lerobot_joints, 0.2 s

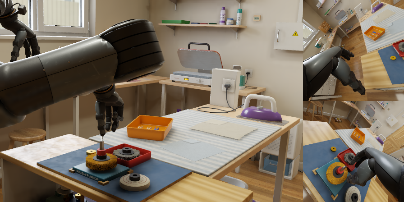R joints 110 93 -112 128 68 -52 68, 571 -248 1000, -1 0 -100, 100 -1 -1, 39, tips 17 19 124, 26 74 124, 6 75 124, -13 40 66. L joints 90 51 -50 99 69 -98 62, 616 76 1192, 0 0 -100, -100 0 0, 96, tips 17 13 122, 29 -106 123, 6 -107 125, -18 -107 121. Torso joints 590. Camera -351 -668 1291, 94 29 -19, 30 -95 4
{"right_j1.pos": 109.7, "right_j2.pos": 92.6, "right_j3.pos": -111.9, "right_j4.pos": 128.0, "right_j5.pos": 67.8, "right_j6.pos": -51.8, "right_j7.pos": 67.5, "right_grip.pos": 41, "right_thumb_x.pos": 16.6, "right_thumb_y.pos": 19.1, "right_thumb_z.pos": 123.6, "right_index_x.pos": 26.0, "right_index_y.pos": 74.0, "right_index_z.pos": 124.4, "right_middle_x.pos": 5.6, "right_middle_y.pos": 75.1, "right_middle_z.pos": 124.3, "right_ring_x.pos": -13.1, "right_ring_y.pos": 40.1, "right_ring_z.pos": 66.3, "left_j1.pos": 89.9, "left_j2.pos": 51.1, "left_j3.pos": -49.9, "left_j4.pos": 99.2, "left_j5.pos": 69.3, "left_j6.pos": -98.2, "left_j7.pos": 61.8, "left_grip.pos": 100, "left_thumb_x.pos": 16.9, "left_thumb_y.pos": 12.7, "left_thumb_z.pos": 122.0, "left_index_x.pos": 29.1, "left_index_y.pos": -106.0, "left_index_z.pos": 123.5, "left_middle_x.pos": 5.6, "left_middle_y.pos": -106.9, "left_middle_z.pos": 124.6, "left_ring_x.pos": -18.0, "left_ring_y.pos": -107.0, "left_ring_z.pos": 121.0, "t1.pos": 589.9}

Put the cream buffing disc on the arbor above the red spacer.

{"right_j1.pos": 108.7, "right_j2.pos": 100.6, "right_j3.pos": -111.8, "right_j4.pos": 129.7, "right_j5.pos": 69.4, "right_j6.pos": -51.0, "right_j7.pos": 60.2, "right_grip.pos": 41, "right_thumb_x.pos": 16.6, "right_thumb_y.pos": 19.1, "right_thumb_z.pos": 123.6, "right_index_x.pos": 26.3, "right_index_y.pos": 73.7, "right_index_z.pos": 124.4, "right_middle_x.pos": 5.6, "right_middle_y.pos": 75.4, "right_middle_z.pos": 124.2, "right_ring_x.pos": -13.3, "right_ring_y.pos": 40.1, "right_ring_z.pos": 66.5, "left_j1.pos": 89.9, "left_j2.pos": 51.1, "left_j3.pos": -49.8, "left_j4.pos": 99.3, "left_j5.pos": 69.3, "left_j6.pos": -98.2, "left_j7.pos": 61.8, "left_grip.pos": 100, "left_thumb_x.pos": 16.9, "left_thumb_y.pos": 12.7, "left_thumb_z.pos": 122.0, "left_index_x.pos": 29.1, "left_index_y.pos": -106.0, "left_index_z.pos": 123.5, "left_middle_x.pos": 5.6, "left_middle_y.pos": -106.9, "left_middle_z.pos": 124.6, "left_ring_x.pos": -18.0, "left_ring_y.pos": -107.0, "left_ring_z.pos": 121.0, "t1.pos": 589.9}
